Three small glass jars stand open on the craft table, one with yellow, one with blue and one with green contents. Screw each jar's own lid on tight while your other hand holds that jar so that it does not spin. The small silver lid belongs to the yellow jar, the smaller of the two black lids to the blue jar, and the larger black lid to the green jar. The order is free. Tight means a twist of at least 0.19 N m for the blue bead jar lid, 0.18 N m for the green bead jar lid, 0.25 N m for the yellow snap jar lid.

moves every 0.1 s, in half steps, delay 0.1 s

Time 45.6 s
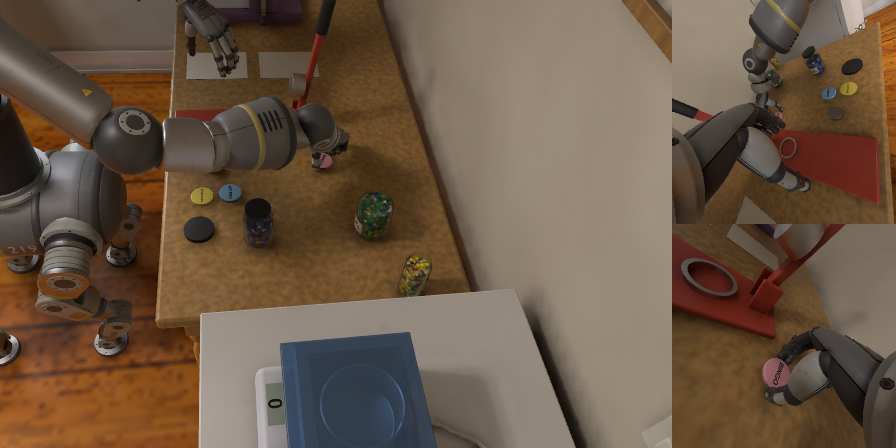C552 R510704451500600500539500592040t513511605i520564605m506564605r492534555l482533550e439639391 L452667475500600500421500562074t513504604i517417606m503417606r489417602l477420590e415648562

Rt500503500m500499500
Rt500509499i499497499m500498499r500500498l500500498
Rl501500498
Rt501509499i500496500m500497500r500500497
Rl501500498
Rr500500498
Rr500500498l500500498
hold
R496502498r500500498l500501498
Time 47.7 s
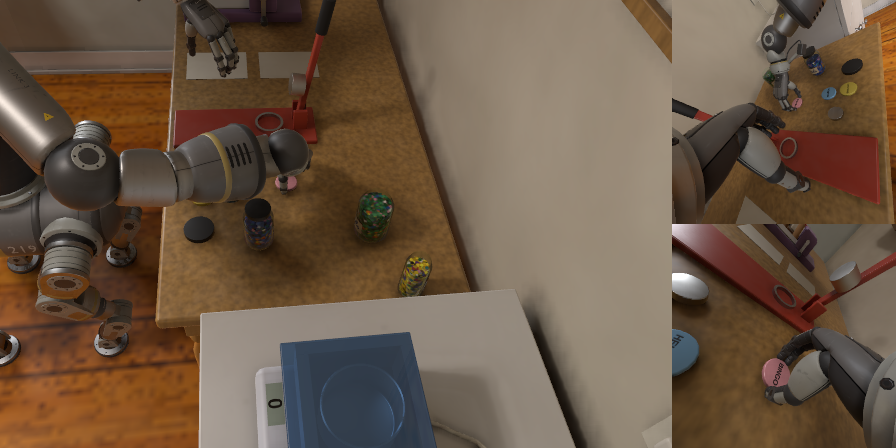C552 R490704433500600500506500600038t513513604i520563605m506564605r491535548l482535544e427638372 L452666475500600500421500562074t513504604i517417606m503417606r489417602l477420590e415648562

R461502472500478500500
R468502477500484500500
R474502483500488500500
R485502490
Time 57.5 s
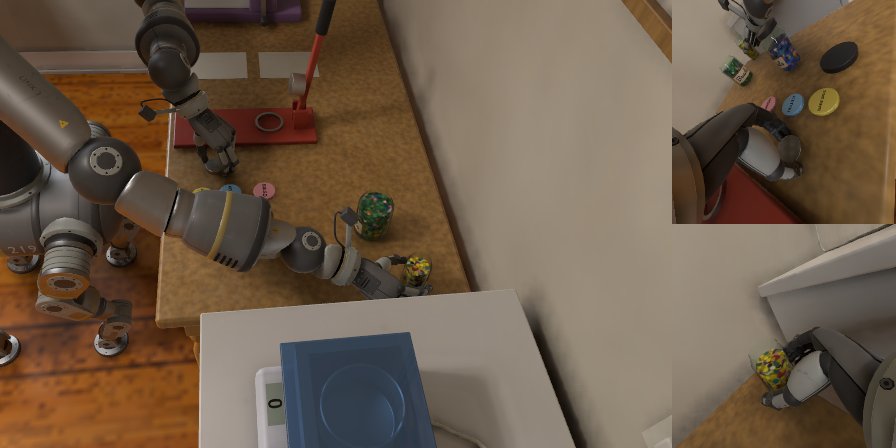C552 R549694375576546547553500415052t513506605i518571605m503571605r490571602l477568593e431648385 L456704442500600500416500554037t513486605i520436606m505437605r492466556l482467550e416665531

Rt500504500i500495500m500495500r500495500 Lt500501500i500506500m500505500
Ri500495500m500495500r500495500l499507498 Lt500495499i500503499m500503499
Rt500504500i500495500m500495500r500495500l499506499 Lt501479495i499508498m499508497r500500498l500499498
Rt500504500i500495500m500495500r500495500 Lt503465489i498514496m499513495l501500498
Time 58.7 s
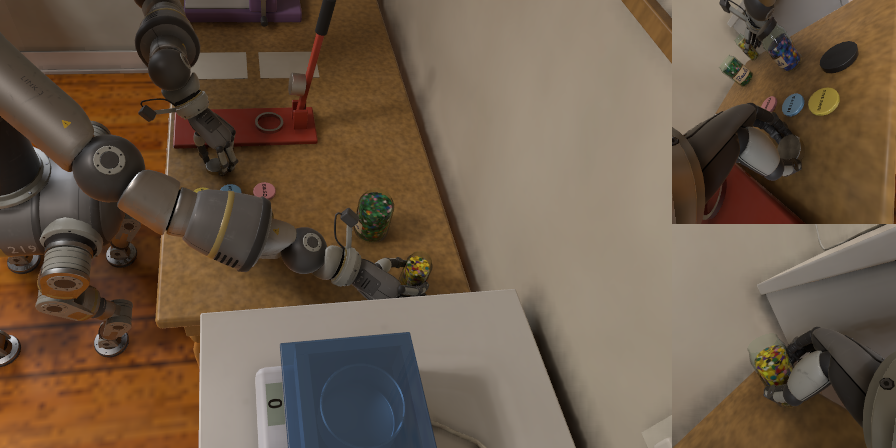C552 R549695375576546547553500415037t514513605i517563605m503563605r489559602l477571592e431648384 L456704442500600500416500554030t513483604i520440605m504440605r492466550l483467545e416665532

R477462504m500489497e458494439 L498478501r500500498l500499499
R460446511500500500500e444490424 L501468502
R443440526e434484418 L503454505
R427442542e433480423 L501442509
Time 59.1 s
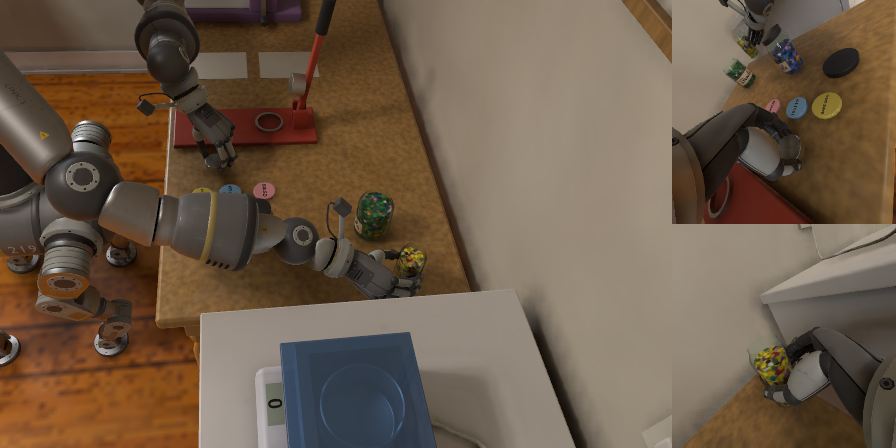C552 R543686376576546546552500415037t514513605i517562605m503563605r490559602l476571592e420645369 L456699442500600500416500554030t513483604i520440605m504440605r492466548l482466544e417663532

R420452558500496500500e437480435 L502434515t503464485r500499499l500499499
R418460566500494500500e445480449 L504428519
R419474572500490500500e452484461 L505428520500498500500
R421480575500486500500e459486468 L505428525500494500500
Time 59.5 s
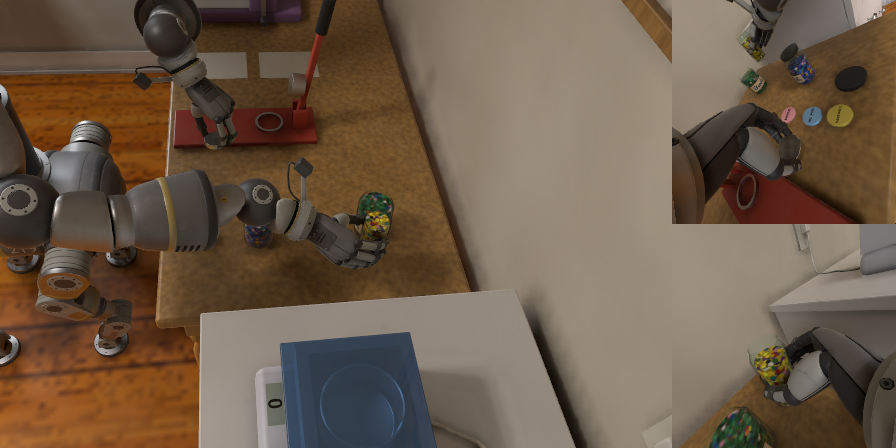C552 R525677388575546548554500416037t514513605i517562605m503563605r490559602l476571592e408641357 L457684446500600500416500554030t513483604i520440605m504440605r492465548l482465543e421657535

R420488578500484500500e464488474 L507434528500480500500r499499499
R420492578500484500500t500537487m501488496e470490480 L507440528500464500500
R422496577500484500500e475492484 L505448525501452502500
R423500579500482500500e480498489 L504456523501444502500e522472478
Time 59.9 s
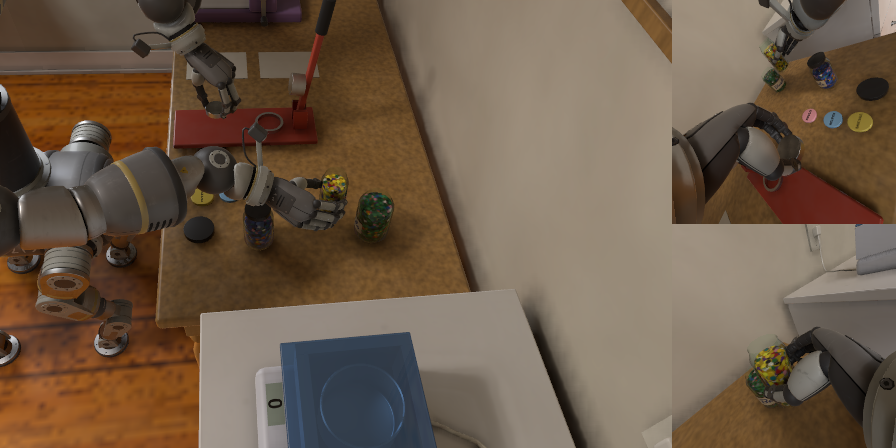C552 R508674405569547555563499422037t513513605i517562605m503563605r490559602l476571592e401639352 L458671451500600500407500537030t513483604i520440605m504440605r491465547l482465543e424654534

R426504580500482500500e483502494 L505466520500440500500e534450483
R427508581500480500500e487508498 L505472520502438499500e538436485
R427510581500480500500e489512502 L504476519500438500500e536434482
R427510581500480500500 L504480514500438500500e535426480
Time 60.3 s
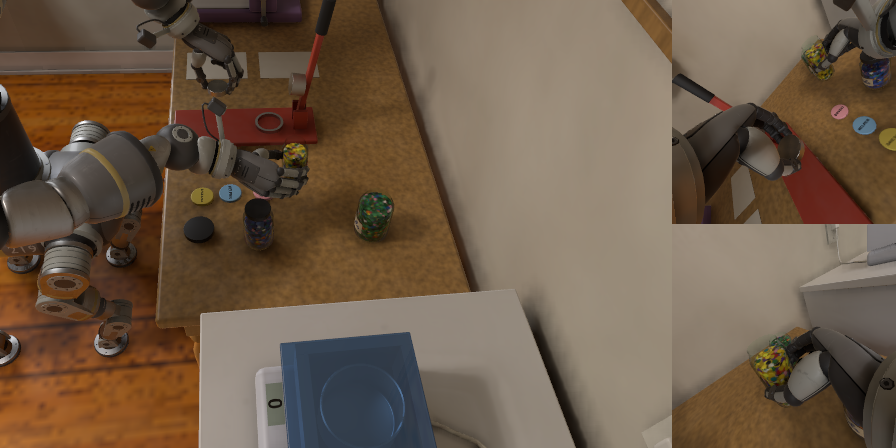C552 R492675422561547564573499432037t513513605i517562605m503563605r490560602l476571592e398641352 L459663456500600500400500493030t513483604i520440605m504440605r491465547l482465543e432642530

R427512581498480501500 L504486514500440500500e538400482
R430512582498478501500 L504488514500440500500e537382481
R431514584498476501500 L505490516500438500500e527390475
R432516583500476500500 L504496511500436500500e516410468
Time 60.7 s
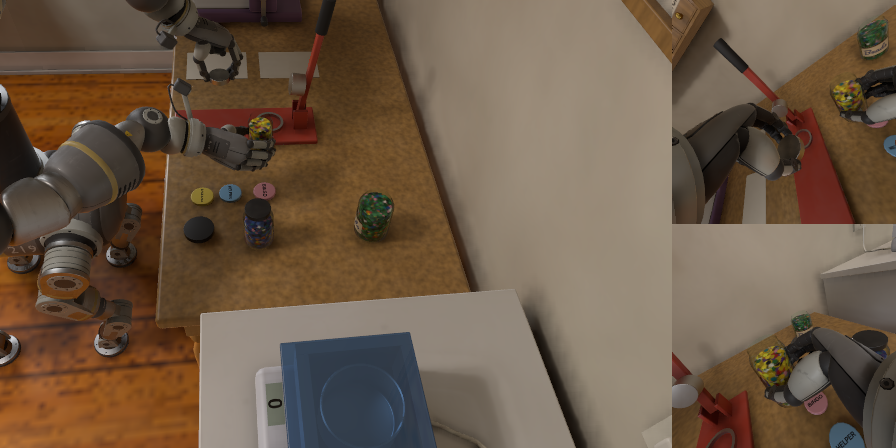C552 R476678440550548572582499443037t513513605i517562605m503563605r490560602l476571592e397646354 L460660459500600500413500450030t513483604i520440605m504440605r491465547l482465543e439620526

R438518580500476500500 L503502510500438500500e508432465
R443516577497476499500 L501508509498440501500e503454466
R457512562497480499500 L501512506498450501500e501474474
R475506540500484500500 L502512503500466500500e501488481
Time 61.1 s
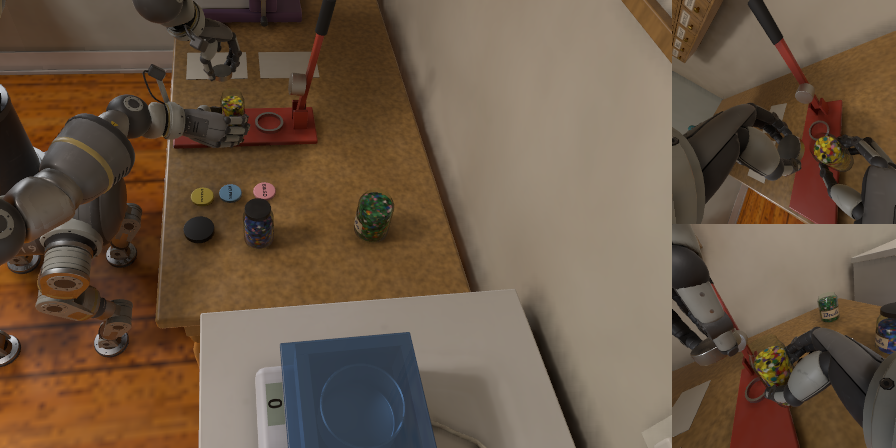C552 R463682457537549579591498459037t513513605i517562605m503563605r490560602l476571592e398653359 L460661461500600500443500418030t513483604i520440605m504440605r491465547l482465543e440609519

R489502520 L500508500500482500500e500496488
R497500506500496500500
L500502500500498500500
L500500500
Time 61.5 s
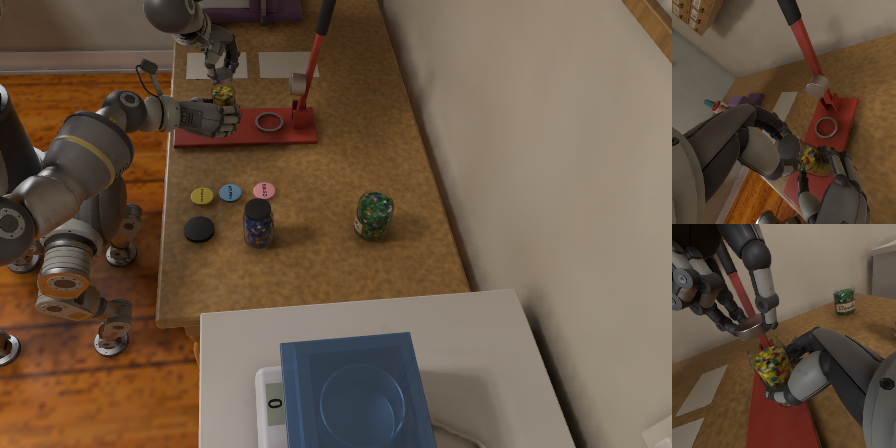C552 R460682461533549581593498464037t513513605i517562605m503563605r490560602l476571592e398654360 L461663462500600500454500411030t513483604i520440605m504440605r491465547l482465543e440608518

hold
hold
R499500498498500501500 L496510500
R499500498495500503500 L493518500
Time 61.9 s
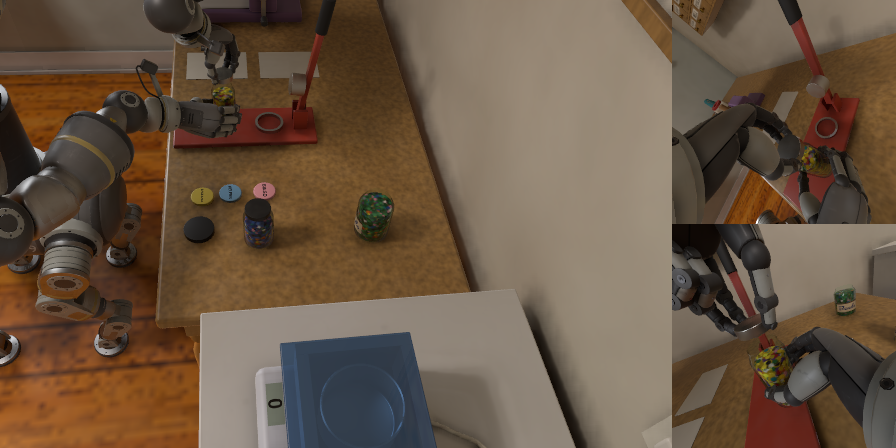C552 R460682461532549581593498464037t513513605i517562605m503563605r490560602l476571592e398654360 L460663462500600500454500411030t513483604i520440605m504440605r491465547l482465543e440609518

L496520500
R500498500497500502500 L500516500
R499498498 Li497521493m500519492r500499500
L503504501
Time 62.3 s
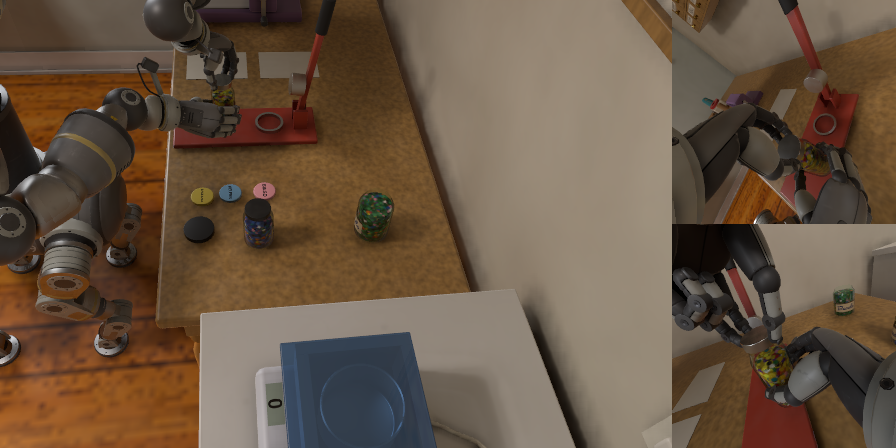C552 R460682460532552579593499464037t512513605i517562605m503563605r490560602l476571592e399653360 L460666462500600500454500411030t512482604i521440605m504440605r491464547l482465543e440611518

L499502503
L497502502
L497502499
L500502496
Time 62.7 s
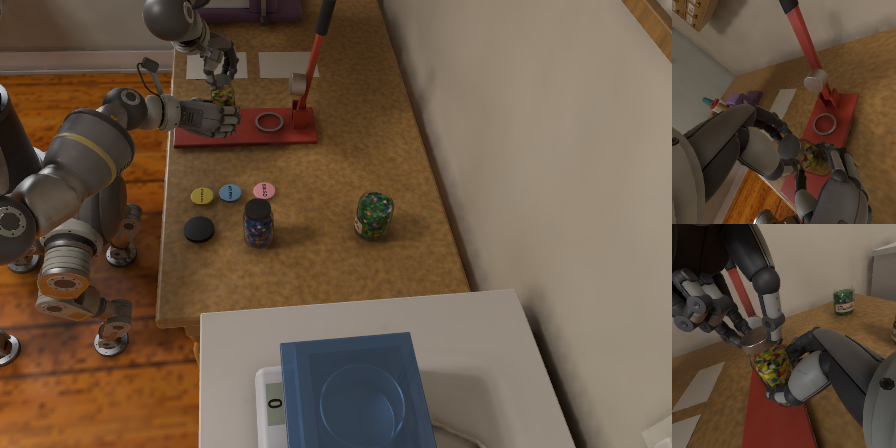C552 R460682460532552579593499464037t512513605i517562605m503563605r490560602l476571592e399653360 L460666462500600500454500411030t512482604i521440605m504440605r491464547l482465543e440611518

L501502497
R500498500 L501502502
hold
hold
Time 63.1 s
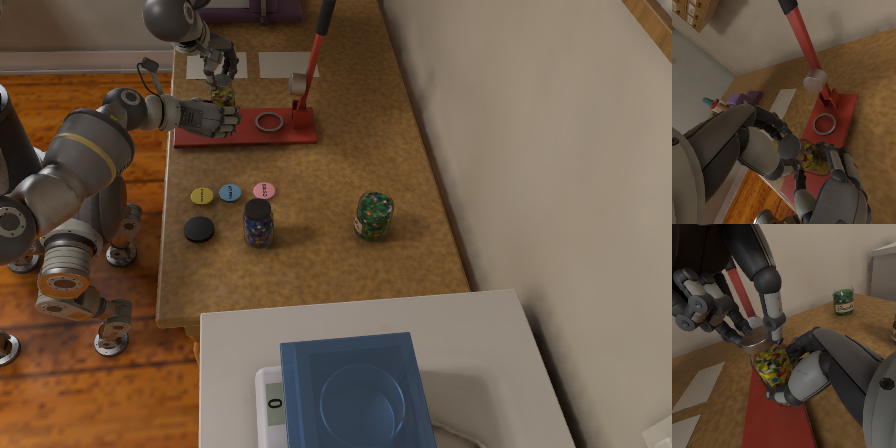C552 R460682460532552579593499464037t512513605i517562605m503563605r490560602l476571592e399653360 L460666462500600500454500411030t512482604i521440605m504440605r491464547l482465543e440611518

Rt504537487r500496500
hold
L498502501500506500500
L501504502500540500500
Ri500479494r501495499 L501504502500574500500
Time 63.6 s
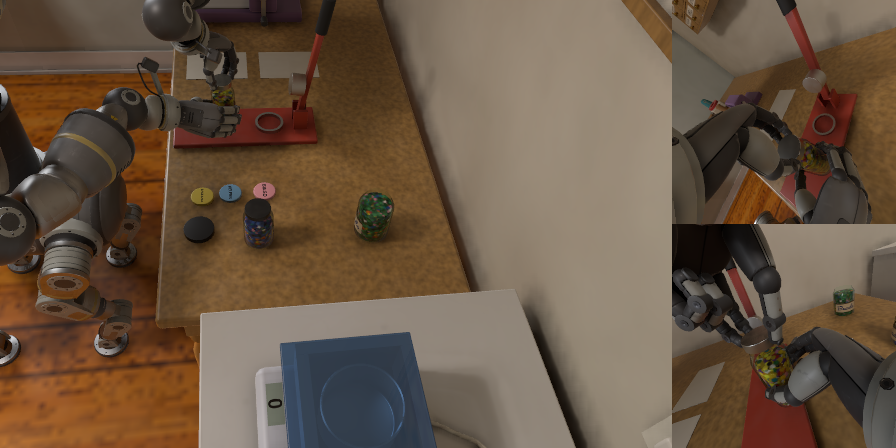C552 R460682460532552579593499464037t512513605i517562605m503563605r489560602l476571592e399653360 L460666461500600500444500417030t512482604i521440605m504440605r491464547l482465543e440610519

L501502502500592500500t505464485
L501502502501596502500
L501502502501596502500
L500502500500596500500
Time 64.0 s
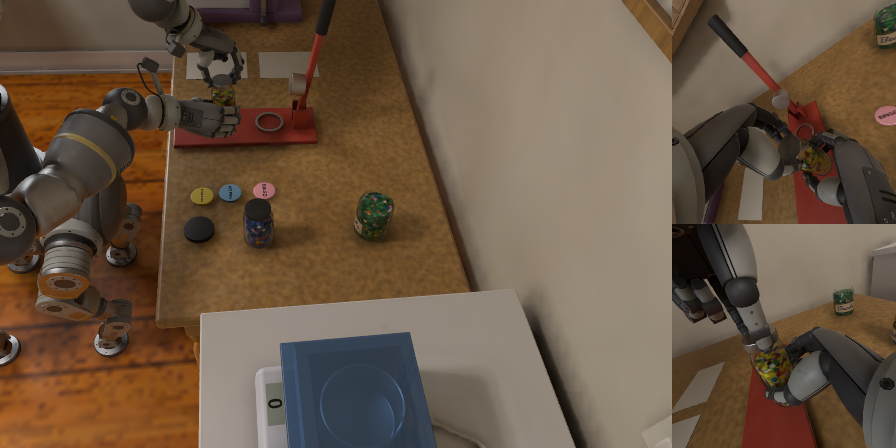C552 R460682460532552579593499464037t513513605i518562605m503563605r490559602l476571592e399653360 L460666462499600500405499470030t514483604i521440605m504441605r491464547l482465543e439605533

L500504500500596500500
L500504500500598500500
L500502500500598500500
L498502501500596500500
